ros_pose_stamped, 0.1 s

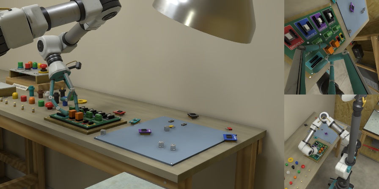R 391 -137 47, -7 -62 -78, -86 -37 37, 53, tips 0 -27 199, -38 -22 123, -24 15 199. Base. Camera -448 -1244 418, 72 66 -22, 67 -74 2
pose: {position: {x: 0.3914, y: -0.1371, z: 0.0475}, orientation: {x: 0.816, y: -0.475, z: 0.133, w: 0.302}}
gripper: {position: 0.0533}
thumb: {thumb_x: 0.0000, thumb_y: -0.0270, thumb_z: 0.1991}
index: {index_x: -0.0382, index_y: -0.0222, index_z: 0.1228}
middle: {middle_x: -0.0237, middle_y: 0.0149, middle_z: 0.1995}
base: {forward: 0.0000, left: 0.0000, turn_left: 0.000}

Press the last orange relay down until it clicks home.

gripper: {position: 0.0521}
thumb: {thumb_x: 0.0000, thumb_y: -0.0273, thumb_z: 0.1989}
index: {index_x: -0.0377, index_y: -0.0222, index_z: 0.1231}
middle: {middle_x: -0.0227, middle_y: 0.0135, middle_z: 0.1997}
base: {forward: -0.0001, left: 0.0000, turn_left: 0.000}
